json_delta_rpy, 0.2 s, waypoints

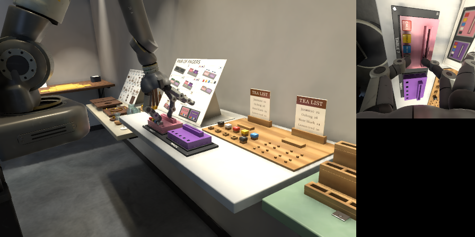R 510 89 66, 18 -4 -98, 96 -19 19, 25, tips 0 -24 175, 30 123 159, 0 25 178, -30 123 159. Base. Camera -45 -681 327, 61 74 -29, 76 -65 -7

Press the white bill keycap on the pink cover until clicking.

{"arm": {"position": {"x": 3.4, "y": -2.8, "z": 24.9}, "rotation": {"roll": -0.3, "pitch": -1.2, "yaw": -0.2}, "grip": 0.27, "thumb": {"thumb_x": 0.0, "thumb_y": -16.0, "thumb_z": 6.0}, "index": {"index_x": 0.0, "index_y": 3.1, "index_z": -3.1}, "ring": {"ring_x": 0.0, "ring_y": 2.3, "ring_z": -2.2}}, "base": {"forward": 0.4, "left": 0.0, "turn_left": 0.0}}
